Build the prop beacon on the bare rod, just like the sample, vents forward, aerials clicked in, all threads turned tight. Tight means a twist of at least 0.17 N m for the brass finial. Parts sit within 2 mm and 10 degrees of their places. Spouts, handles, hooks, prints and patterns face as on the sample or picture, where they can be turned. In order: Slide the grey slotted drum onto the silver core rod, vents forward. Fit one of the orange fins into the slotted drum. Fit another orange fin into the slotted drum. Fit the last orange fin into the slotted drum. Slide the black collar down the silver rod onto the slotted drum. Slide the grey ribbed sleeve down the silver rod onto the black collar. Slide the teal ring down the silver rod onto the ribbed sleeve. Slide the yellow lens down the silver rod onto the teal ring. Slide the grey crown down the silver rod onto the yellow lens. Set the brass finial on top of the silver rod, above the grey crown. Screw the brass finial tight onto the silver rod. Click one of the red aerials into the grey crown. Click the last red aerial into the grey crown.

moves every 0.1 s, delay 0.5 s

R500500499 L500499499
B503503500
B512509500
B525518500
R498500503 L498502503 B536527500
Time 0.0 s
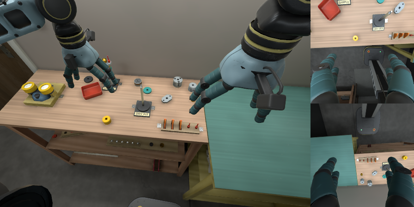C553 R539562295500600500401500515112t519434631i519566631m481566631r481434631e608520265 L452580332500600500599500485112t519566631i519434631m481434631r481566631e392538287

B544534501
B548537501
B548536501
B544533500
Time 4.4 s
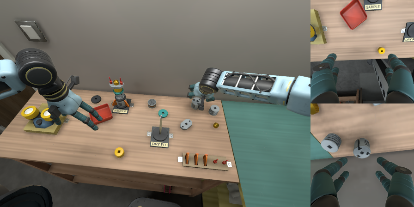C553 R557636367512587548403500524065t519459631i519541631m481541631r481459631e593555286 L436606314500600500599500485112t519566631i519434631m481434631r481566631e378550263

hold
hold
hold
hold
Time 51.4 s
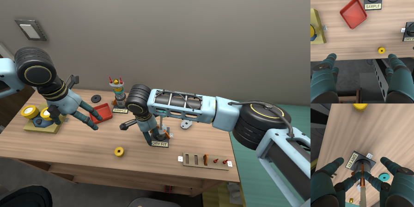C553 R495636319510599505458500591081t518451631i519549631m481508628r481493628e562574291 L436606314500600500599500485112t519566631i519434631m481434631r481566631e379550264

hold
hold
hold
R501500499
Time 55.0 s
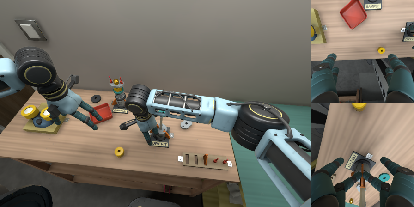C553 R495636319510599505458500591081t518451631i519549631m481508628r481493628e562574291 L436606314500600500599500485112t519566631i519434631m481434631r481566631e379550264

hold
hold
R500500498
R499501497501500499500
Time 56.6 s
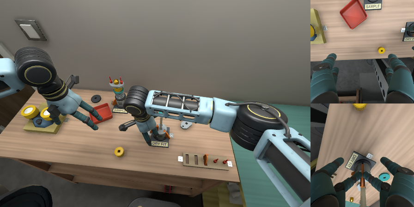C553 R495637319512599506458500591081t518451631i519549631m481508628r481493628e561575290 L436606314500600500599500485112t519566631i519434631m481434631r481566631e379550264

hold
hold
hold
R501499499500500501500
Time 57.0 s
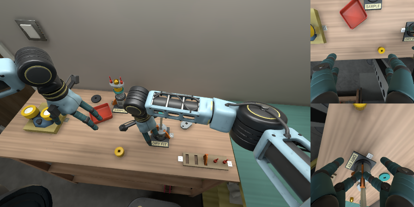C553 R495637319512599506458500591081t518451631i519549631m481508628r481493628e561575290 L436606314500600500599500485112t519566631i519434631m481434631r481566631e379550264

R501498499499500502500
R501497499499499503500
R500497499499499503500
R500498499499500503500
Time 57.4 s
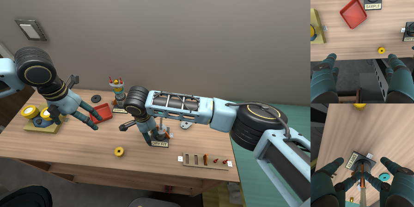C553 R495637319512599506458500591081t518451631i519549631m481508628r481493628e561575291 L436606314500600500599500485112t519566631i519434631m481434631r481566631e379550264

R500500499
hold
R501501499
hold
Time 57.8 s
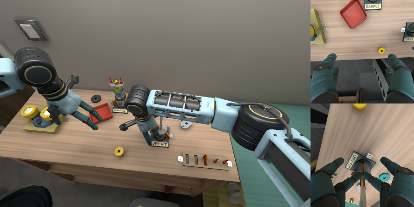C553 R495636319510599505457500590081t518451631i519549631m481508628r481493628e562575290 L436606314500600500599500485112t519566631i519434631m481434631r481566631e379550264

hold
R502500498
hold
R501500499
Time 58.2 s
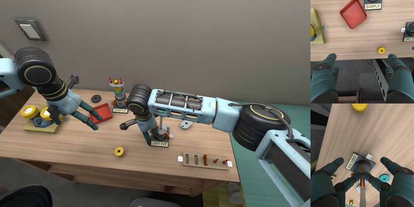C553 R495636319508600504458500591081t518451631i519549631m481508628r481493628e562575290 L436606314500600500599500485112t519566631i519434631m481434631r481566631e379550264

hold
R500500500
hold
hold
hold
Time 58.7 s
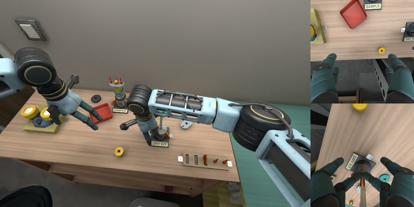C553 R495637319508600504458500591081t518451631i519549631m481508628r481493628e563575290 L436606314500600500599500485112t519566631i519434631m481434631r481566631e379550264

hold
hold
R501500498
hold
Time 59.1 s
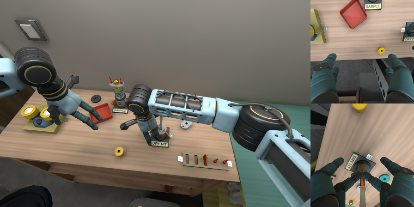C553 R495637319508600504458500591081t518451631i519549631m481508628r481493628e562575290 L436606314500600500599500485112t519566631i519434631m481434631r481566631e379550264

R501501499
R501501499
R501502499
R501502499
R501502499
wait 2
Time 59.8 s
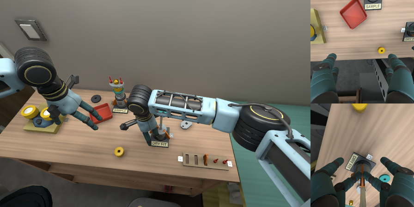C553 R495637319508600504458500591081t518451631i519549631m481508628r481493628e562575290 L436606314500600500599500485112t519566631i519434631m481434631r481566631e379550264

hold
R500503498501500498500
R499506498502500496500
R499511498502500496500
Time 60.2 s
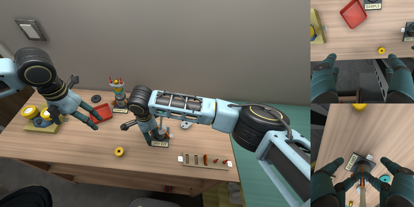C553 R495638319508600504458500591081t518451631i519549631m481508628r481493628e562576290 L436606314500600500599500485112t519566631i519434631m481434631r481566631e379550264

R499514498502500496500
R500518498
R500519498501501499500
R500517499
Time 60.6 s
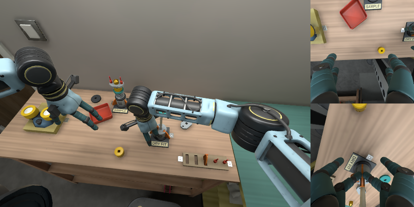C553 R495639319510599505458500591081t518451631i519549631m481508628r481493628e561576290 L436606314500600500599500485112t519566631i519434631m481434631r481566631e379550264

R500513499
hold
hold
hold
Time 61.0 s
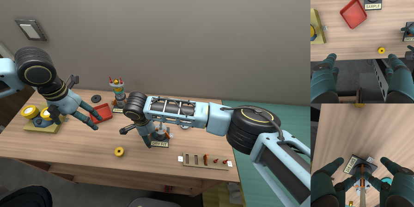C553 R495645319514599506458500591081t518451631i519549631m481508628r481493628e558578289 L436606314500600500599500485112t519566631i519434631m481434631r481566631e379550264

hold
R501501499t500506500i500494500m500507503r500493503
Rt500512500i500488500
Rt500512500i500488500m500507503
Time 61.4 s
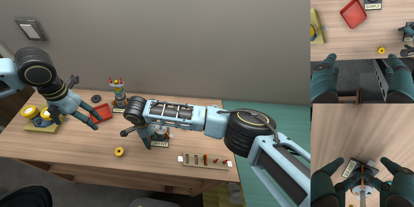C553 R495648319514599507459500591081t518451631i519549631m481508628r481493628e557579289 L436606314500600500599500485112t519566631i519434631m481434631r481566631e379550264

Rt500512500i500488500
Rt500512500i500488500
Rt500512500i500488500
Rt500512500i500488500
Rt500512500i500488500
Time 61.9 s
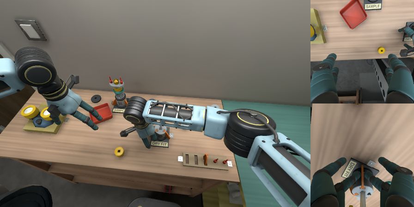C553 R495648319514599506459500591062t518461631i519540631m481513630r481487630e557579288 L436606314500600500599500485112t519566631i519434631m481434631r481566631e379550264

R501499499t500501500i500497500m500499500
Rt500508497i500486496m500486495r500513495
R500498498t500504500i500495500m500500501r500499500
R494491495i500496500m500503501
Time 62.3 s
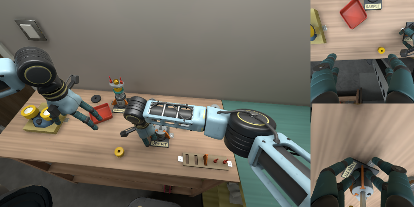C553 R495648319514599506459500591034t518476631i519526631m481515631r481486631e557579288 L436606314500600500599500485112t519566631i519434631m481434631r481566631e379550264

R489482490500498500500t500504498i500493497m500493497r500508497
R497474481500492499500t500500501i500500501m500503501r500497501
R514472473501484499500t500499501
R538478468501476499500m500506502e549487504
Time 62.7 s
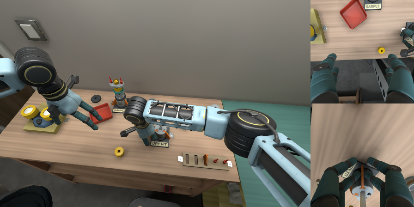C553 R494648319514599506459500591014t518485630i519515630m481511630r481489630e558579288 L436606314500600500599500485112t519566631i519434631m481434631r481566631e379550264

R558486467501470499500
R570492467500468498500
R574494468500467498500
R575494468500467498500
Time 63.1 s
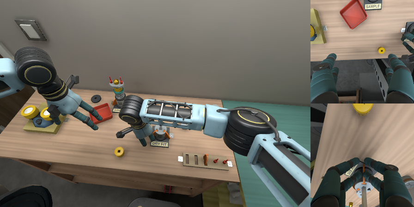C553 R494641314514599508451500587012t518486631i519514630m481512630r481489630e560577289 L437606314500600500599500485112t519566631i519434631m481434631r481566631e379550264

R574495468501467498500
R575495469501467498500e574474454
R574496470501468498500
R567501474500471498500
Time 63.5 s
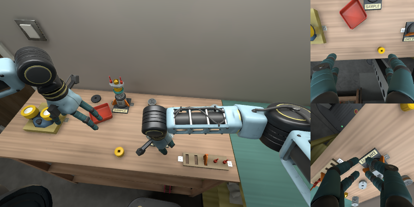C553 R513637304510598514424499565014t518485631i519515631m481515631r481486631e583572287 L436605314500600500599500485112t519566631i519434631m481434631r481566631e378550264

R555507478500476499500
R536512485500484499500
R519515491500491499500
R507512496
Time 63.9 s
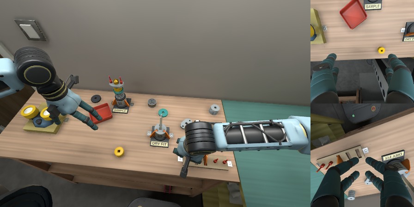C553 R538635294505598520405499531014t518485631i519515631m481515631r481485631e609565273 L436606314500600500599500485112t519566631i519434631m481434631r481566631e378550264

R502508499
hold
hold
hold
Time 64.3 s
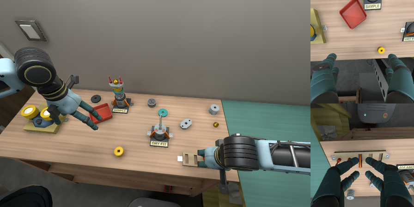C553 R552639288501598521400499509014t518485631i519515631m481515631r481485631e621562257 L436605314500600500599500485112t519566631i519434631m481434631r481566631e378550264

hold
hold
hold
hold
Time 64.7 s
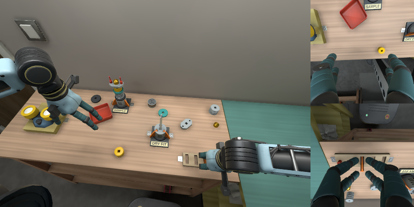C553 R553640288502598520400500508014t518485631i519515631m481515631r481485631e621562256 L436606314500600500599500485112t519566631i519434631m481434631r481566631e378550264

hold
R500500499
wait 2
R500507500
R500514501500501500500
R500521502
R500524501
R500521500
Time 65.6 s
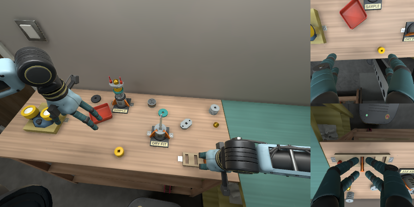C553 R553640288502598520400500509014t518485631i519515631m481515631r481485631e621562257 L436606314500600500599500485112t519566631i519434631m481434631r481566631e378550264

R500515499
R501509499
R500504499
hold
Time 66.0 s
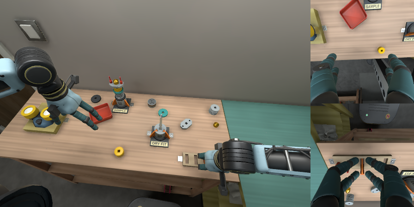C553 R553646289502598520400500509014t518485631i519515631m481515631r481485631e620565258 L436606314500600500599500485112t519566631i519434631m481434631r481566631e378550264

hold
hold
hold
hold
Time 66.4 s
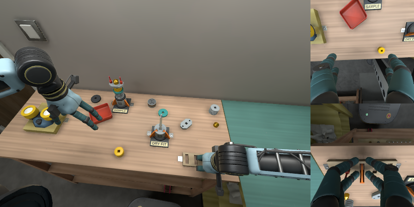C553 R553650289502598520400500509014t518485631i519515631m481515631r481485631e619567258 L436606314500600500599500485112t519566631i519434631m481434631r481566631e378550264

Rt500482500i500511500m500483493r500517493
Rt500474501i500517502r500517492
Rt500473500i500518502m500483492r500517492
Rt500481499i500518501m500483491r500516491
Ri500516499r500516491
Ri500514498m500484491
Ri500510498
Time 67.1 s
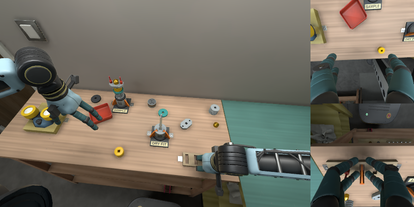C553 R553651289502598520400500509028t518475632i519520632m481509629r481492629e619567259 L436606314500600500599500485112t519566631i519434631m481434631r481566631e378550264

hold
hold
R501490499
R500478499e504488499
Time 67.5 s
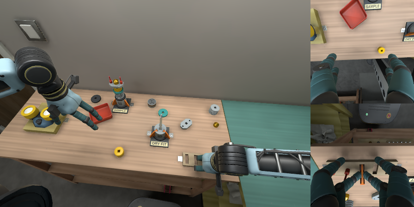C553 R553651289502598520400500509075t518452631i519543632m481508629r481492628e619567259 L436606314500600500599500485112t519566631i519434631m481434631r481566631e378550264

R500462499501501500500e506481497
R498452500500504500500
R492446503500515500500
R486444507499527500500
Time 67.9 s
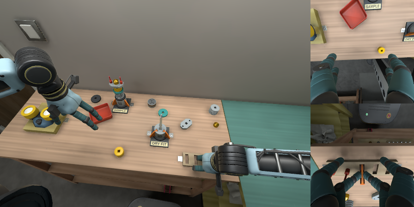C553 R553650289502598520400500509081t518451631i519548631m481508629r481492628e619567258 L436606314500600500599500485112t519566631i519434631m481434631r481566631e378550264

R480444510499537500500
R477445513499542500500
R476445515499545501500e470481540
R476446517499546501500
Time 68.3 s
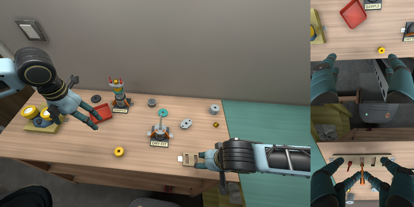C553 R552638289502598521401500512081t518451631i519548631m481508629r481492628e621560258 L436606314500600500599500485112t519566631i519434631m481434631r481566631e378550264

R476447519499547501500
R475450522499548501500
R471458527500549501500e462475530
R466466533500550501500e456472529
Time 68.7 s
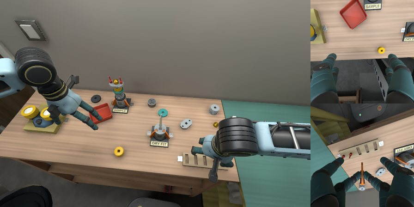C553 R546619293510598517414500551081t518451631i519548631m481508629r481492628e614556270 L436606314500600500599500485112t519566631i519434631m481434631r481566631e378550264

R462477539500549501500
R459487542501548502500
R459495544501547502500
R460501544502547502500
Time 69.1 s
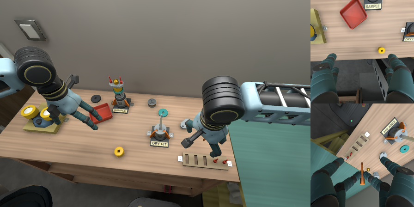C553 R537600301517598507460500592081t518451631i519548631m481508629r481492628e602549281 L436605314500600500599500485112t519566631i519434631m481434631r481566631e378550264

R464508542502547502500
R469516538502548501500
R477527533502549501500e466514507
R484537528502549501500e473518505
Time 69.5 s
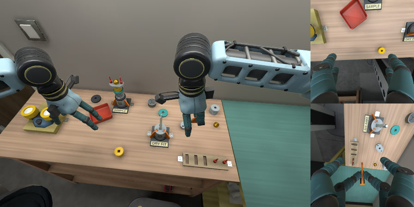C553 R526595313518598498509501600081t518451631i519548631m481508629r481492628e586543290 L436606314500600500599500485112t519566631i519434631m481434631r481566631e379550264

R491545523503548501500e483521502
R496550518503546501500e488526502
R498552515503545501500e494530499
R499552511502544501500
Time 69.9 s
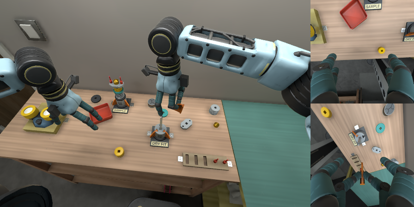C553 R513599328512599489566501575081t518451631i519548631m481508629r481492628e571546294 L436606313500600500599500485112t519566631i519434631m481434631r481566631e379550263

R499549508502537501500
R500545505502528500500
R501535503502517500500
R501525500501509500500
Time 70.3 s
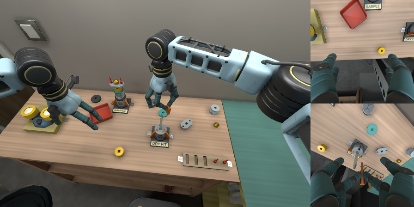C553 R510612335506599486593500536081t518451631i519548631m481508629r481492628e566554294 L436606313500600500599500485112t519566631i519434631m481434631r481566631e379550263

R501514499
R500507499
R501503499
hold
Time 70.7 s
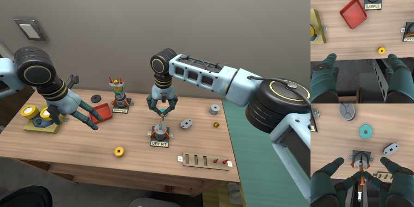C553 R509630338500599486600500494081t518451631i519548631m481508629r481492628e564563293 L436605313500600500599500485112t519566631i519434631m481434631r481566631e379550263

hold
hold
hold
hold
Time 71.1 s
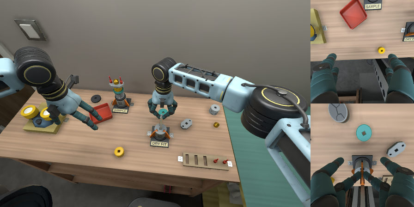C553 R509633338499599486600500491081t518451631i519548631m481508629r481492628e564565293 L436605313500600500599500485112t519566631i519434631m481434631r481566631e379550263

hold
hold
hold
R501499498
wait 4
R501501499
hold
R501502498500501500500
R502502498
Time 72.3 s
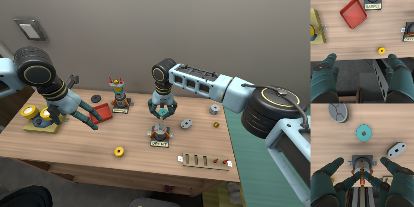C553 R509634338499599487600500491081t518451631i519548631m481508629r481492628e564565293 L436605313500600500599500485112t519566631i519434631m481434631r481566631e379550263

R502502498
R501502499
hold
hold
hold
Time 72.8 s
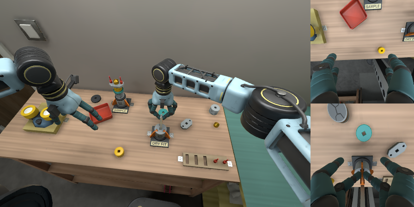C553 R509635338499599486599500490081t518451631i519548631m481508629r481492628e564565293 L436605313500600500599500485112t519566631i519434631m481434631r481566631e379550263

hold
R501500498
hold
hold
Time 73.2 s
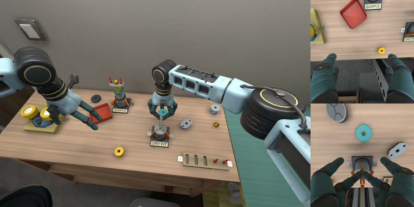C553 R509635338499599486599500490081t518451631i519548631m481508629r481492628e564565293 L436605313500600500599500485112t519566631i519434631m481434631r481566631e379550263

hold
R502500499
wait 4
R500500498
hold
hold
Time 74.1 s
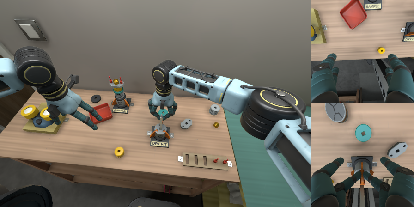C553 R509635338499599486599500490081t518451631i519548631m481508629r481492628e564566293 L436605313500600500599500485112t519566631i519434631m481434631r481566631e379550263

R501501499
R501502499
hold
R501503498
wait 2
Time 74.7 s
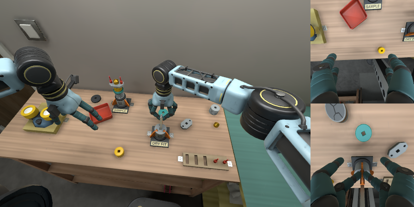C553 R509636338499599486599500490081t518451631i519548631m481508629r481492628e564566293 L436605313500600500599500485112t519566631i519434631m481434631r481566631e379550263

R501499499
hold
hold
hold
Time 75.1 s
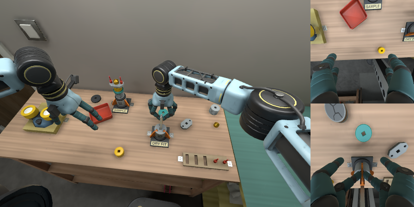C553 R509636338499599486599500490081t518451631i519548631m481508628r481492628e564566293 L436605314500600500599500485112t519566631i519434631m481434631r481566631e379550264

hold
hold
hold
R501498499501499500500
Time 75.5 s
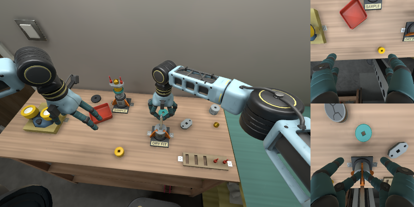C553 R509636338499599486599500490081t518451631i519548631m481508628r481492628e564566293 L436605314500600500599500485112t519566631i519434631m481434631r481566631e379550264

R500498499502499500500
R500498500503498500500
hold
hold
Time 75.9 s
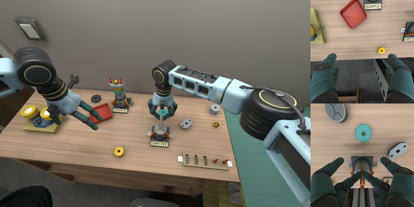C553 R509636338499599486599500490081t518451631i519548631m481508628r481492628e564566293 L436605313500600500599500485112t519566631i519434631m481434631r481566631e379550264

R501500499501499500500
hold
hold
R500500499
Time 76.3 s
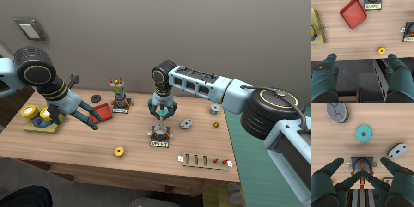C553 R509635339499599489600500492081t518451631i519548631m481508628r481492628e564566293 L436605313500600500599500485112t519566631i519434631m481434631r481566631e379550263

hold
hold
hold
R501501498
